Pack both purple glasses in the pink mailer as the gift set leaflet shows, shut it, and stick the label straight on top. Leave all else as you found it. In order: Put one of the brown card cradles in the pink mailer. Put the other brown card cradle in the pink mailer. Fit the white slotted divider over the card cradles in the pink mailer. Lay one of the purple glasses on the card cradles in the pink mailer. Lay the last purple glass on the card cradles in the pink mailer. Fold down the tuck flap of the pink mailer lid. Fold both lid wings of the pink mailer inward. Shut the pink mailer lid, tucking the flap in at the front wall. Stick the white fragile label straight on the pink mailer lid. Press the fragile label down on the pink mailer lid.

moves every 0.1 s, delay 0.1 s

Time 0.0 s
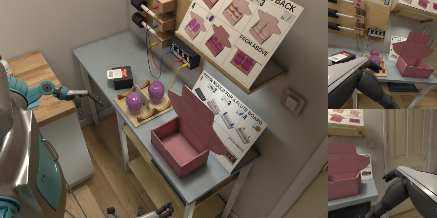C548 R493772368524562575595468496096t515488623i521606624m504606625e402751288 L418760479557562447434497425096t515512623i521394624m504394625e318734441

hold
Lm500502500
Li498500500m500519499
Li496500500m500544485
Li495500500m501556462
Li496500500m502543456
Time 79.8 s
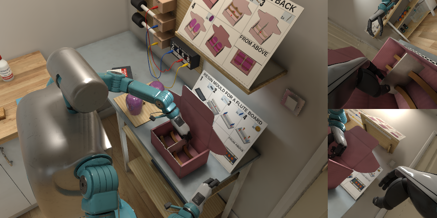C548 R549771387553564555545423546032t515523624i521570625m504570625e462751299 L527781456524597505437511577006t515468624i515438626m507456574e442744512

L496458504501498499500t500503500i500498499
L484469514504493497500
L473484525507489495500i500498500
L466495532509486494500
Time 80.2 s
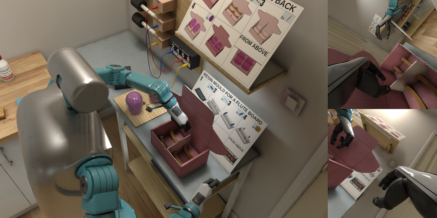C548 R549771387553564555545423546032t515523624i521570625m504570625e462751299 L522767460526596511432510573009t515470624i516437625m507456574e442738517

L466500535509485494500
L468502537510485495500
L470503539511485496500
L471504540511485497500
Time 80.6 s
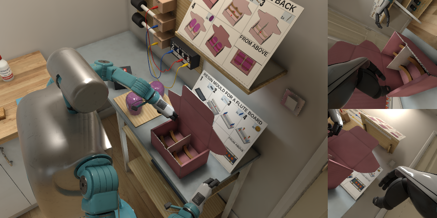C548 R549771387553564555545423546032t515523624i521570625m504570625e462751299 L508766476530590530419508558010t515471624i516436626m507456574e427739526

L472505541511486498500
L474506543512486498500
L477506543513486498500
L480505543513487498500
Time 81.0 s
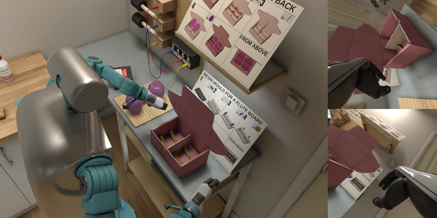C548 R549771387553564555545423546032t515523624i521570625m504570625e462751299 L497768495525583550409503540010t515471624i516436626m507456574e413737531

L483504544513487498500
L488502544513487498500
L494499541513487498500e492495503
L500495533510488498500e502497501
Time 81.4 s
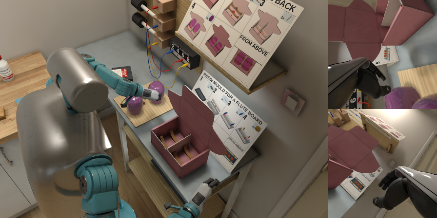C548 R549771387553564555545423546032t515523624i521570625m504570625e462751299 L490769514516571569403500523010t515471624i516436626m507456574e404735534

L504493523507490499500e509500499
L504495512504494500500
hold
hold
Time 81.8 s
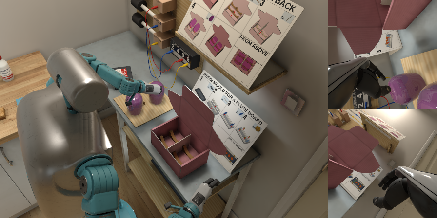C548 R549771387553564555545423546032t515523624i521570625m504570625e462751299 L491766523508564576401500511010t515471624i516436626m507456574e405735534

hold
Lt500502501i499496500m500500501
Lt500517502i499479500m499498509
Lt500540498i500460495m497474534
Lt500555487i504445485m495436538
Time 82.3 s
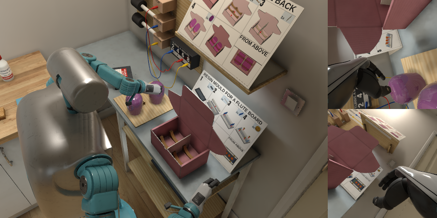C548 R549771387553564555545423546032t515523624i521570625m504570625e462751299 L491766523508564576401500511016t515474625i515431626m506456576e405735534

Lt498547483i505457484m497420523
Lt500531483i505475488m500440503
Li503488492m502471494
Lt501506495m502488495
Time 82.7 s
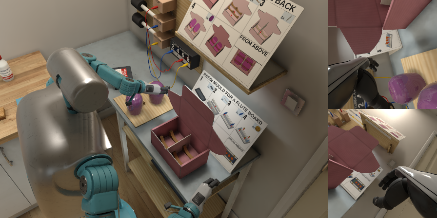C548 R549771387553564555545423546032t515523624i521570625m504570625e462751299 L491766523508564576401500511096t514531612i519376611m502381613e405735534

Li501496497
hold
Lt500500499
hold
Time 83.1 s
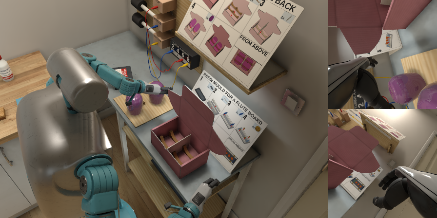C548 R549771387553564555545423546032t515523624i521570625m504570625e462751299 L491766523508564576401500511096t515536607i521370607m504370608e405735534

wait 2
L500509504t500496505i500505505m500505505
L500518508500499500500t500489509i500511509m500511509
L500523509t500488509i500513510m500512510
L500522509t500490507i500514509m500513509
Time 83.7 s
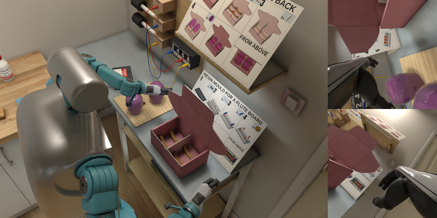C548 R549771387553564555545423546032t515523624i521570625m504570625e462751299 L491770524508564576401500510096t515533610i521374611m504374612e404736533

L501520510t500493504i500511507m500511507
L501517511i500504503m500506503
L501515512499500500500t500496502i500504502m500504502
L501513512t500496502i500502501
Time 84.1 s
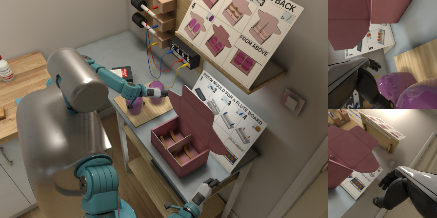C548 R549771387553564555545423546032t515523624i521570625m504570625e462751299 L491779529507564577400500510096t515522617i521388621m504388622e402737533

L501511512t500498502
L501509510t500500499i500505502m500503501
L501505506t500502499i500500501m500500501
L500502503t500497501i501500500
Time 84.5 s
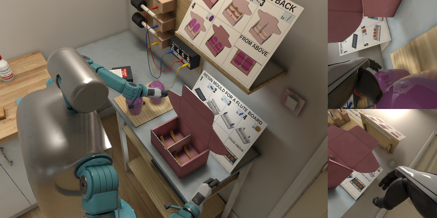C548 R549771387553564555545423546032t515523624i521570625m504570625e462751299 L491783534507565576400500510096t515518620i521391622m504390623e400737533

Lt500491503i500503500m500502500
Lt500497502i500502501m500503501
Lt500498502i500502502m500506502
Lt500500502m500503502
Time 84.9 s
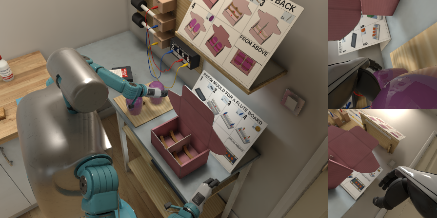C548 R549771387553564555545423546032t515523624i521570625m504570625e462751299 L491784534507565576400500510096t515514621i521393623m504391623e400737533

Lt500497502i500505502m500504501
Lt500495502i500506502m500505500
Lt500494502i500505501
Li500504500m500505500
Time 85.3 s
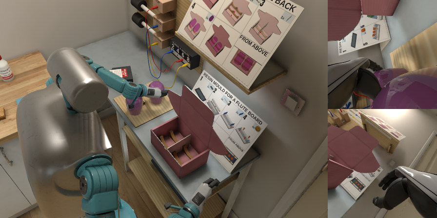C548 R549771387553564555545423546032t515523624i521570625m504570625e462751299 L491784534507565576400500510096t515513623i521396625m504396625e400737533

Lt500495501i500504500m500505500
Lt500495500i500504499m500505500
Lt500496500i500505500m499500500
Lt500496500i500505500m500499500
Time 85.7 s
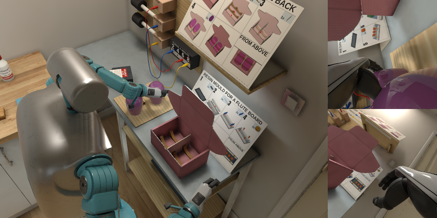C548 R549771387553564555545423546032t515523624i521570625m504570625e462751299 L491784534508565576400500510090t515506625i521402626m504401625e400737533

Lt500496500i500501500
Lt500498500i500502500m500501500
Lt500493501i500506501m500504500
Lt500487501i500511501m500506500
Lt500483501i500513501m500506500
hold
Lt500483501i499513501m500506500
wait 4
L500492500497498499500
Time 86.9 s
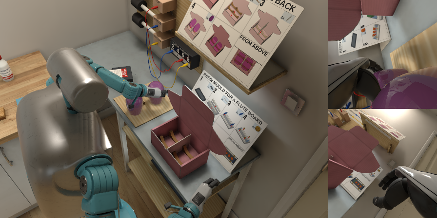C548 R549771387553564555545423546032t515523624i521570625m504570625e462751299 L491784534508565576400500510082t515502625i521406625m504403625e400737533

L501485501494495497500
L502485502491492495500
L502491503488490495500
L502494503486489494500
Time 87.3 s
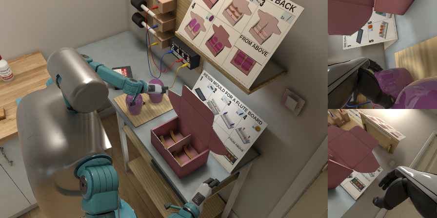C548 R549771387553564555545423546032t515523624i521570625m504570625e462751299 L492780535505572569400505501082t516502625i521406625m504404625e400736534

L501495502486489493500
L500496502487489493500e498495502
L500497503487490493500
L500497503486490493500
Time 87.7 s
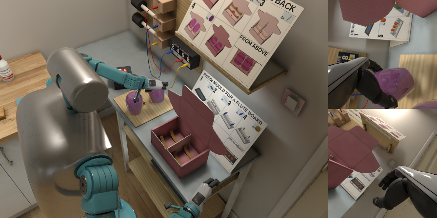C548 R549771387553564555545423546032t515523624i521570625m504570625e462751299 L492779535502583556402513485082t516502625i521406625m504404625e400735534

L499498502486490493500
L499498502486490493500
L499498503486490493500
L499498503486491492500
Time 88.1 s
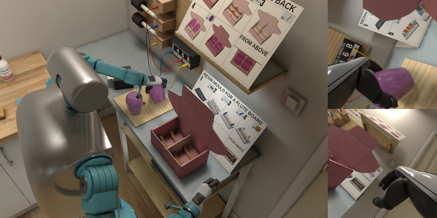C548 R549771387553564555545423546032t515523624i521570625m504570625e462751299 L492778536505593535408518466082t516502625i521406625m504404625e398734534

L499499503486491492500
L498500504486491492500
L498501504485491493500
L499501503485491493500
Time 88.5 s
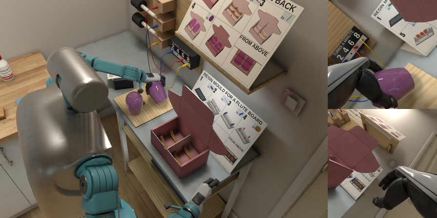C548 R549771387553564555545423546032t515523624i521570625m504570625e462751299 L491779536512598516416519449082t516502625i521406625m504404625e394732535

L499502504486491492500
L498502504486491492500
L497503504486491492500
L497503504486491492500
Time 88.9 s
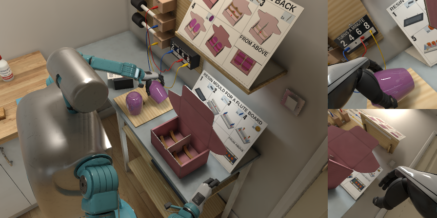C548 R549771387553564555545423546032t515523624i521570625m504570625e462751299 L491779537521598499424516437082t515502625i521406625m504404625e390731535

L497504504486491491500
L497504504486491491500
L496504505486491491500
L495505504486491491500
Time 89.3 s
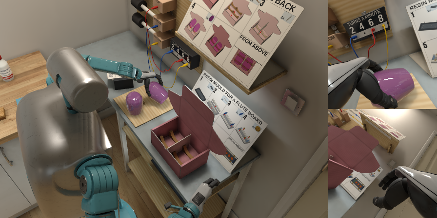C548 R549771387553564555545423546032t515523624i521570625m504570625e462751299 L491781538536591481437509423082t515502624i521406625m504404625e385731534

L494506504486491492500e490495500
L495508503488493493500
L496511502491494494500
L497512501495496496500
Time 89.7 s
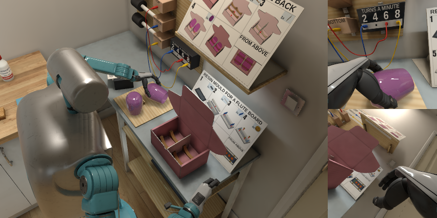C548 R549771387553564555545423546032t515523624i521570625m504570625e462751299 L489784539548583470446501416082t515502624i521406625m504404625e381729534

L499511500t500487501i500509500m500504500
L500507500t500496500i500503500m500501500
Lt500501500i500499500m500499500
Lt500501500i500498500m500498500
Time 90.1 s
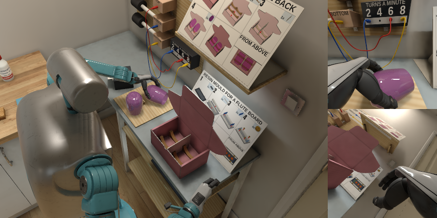C548 R549771387553564555545423546032t515523624i521570625m504570625e462751299 L489787539552579469449499414083t515503624i521406625m504404625e380732533

Lt500501500i500498500m500498500
Lt500502500i500498500m500497500
Lt500505500i500493500m500495500
Lt500511498i500489498m500490499
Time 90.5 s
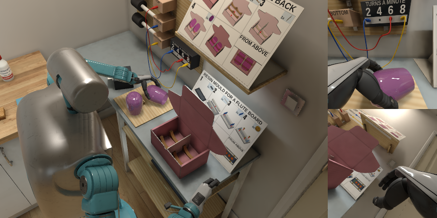C548 R549771387553564555545423546032t515523624i521570625m504570625e462751299 L488788539552579469449499414089t515505624i521403625m504401625e380732532

Li500490497
Lm500494499
hold
hold
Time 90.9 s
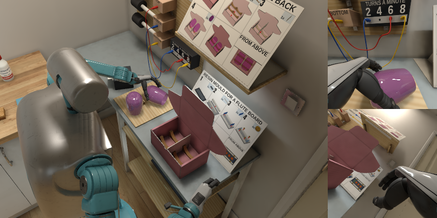C548 R549771387553564555545423546032t515523624i521570625m504570625e462751299 L488788539552579469449499414096t515515622i521392623m504391624e380732532

hold
hold
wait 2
L497489502500501500500t500505497i500495497m500495497
L494478504501503501500t500509494i500490493m500489493
